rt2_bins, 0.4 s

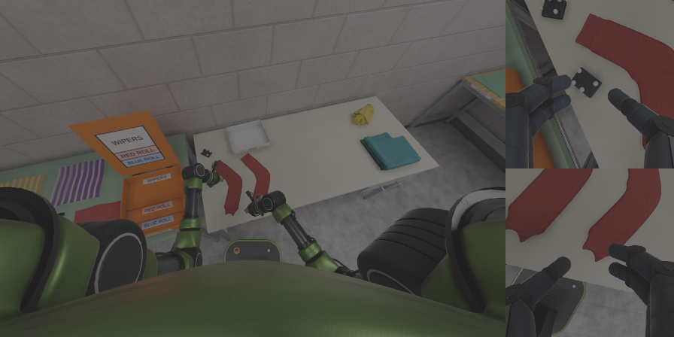R 353 -9 956, 44 8 -90, 57 -79 20, 40, tips 0 -29 146, 12 28 147, -12 28 146. L 506 224 967, 49 17 -86, -26 -91 -33, 40, tips 0 29 145, 12 -28 146, -12 -28 146. Base. Head 0 62. Camera 96 0 1824, 47 0 -88, 0 -100 0

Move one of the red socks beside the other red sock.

0 134 150 133 131 149 93 173 128 128 128 128 128 128 128 128 128 157 134 130 109 146 178 174 128 128 128 128 128 128 128 128 128 128 128 128 128 128
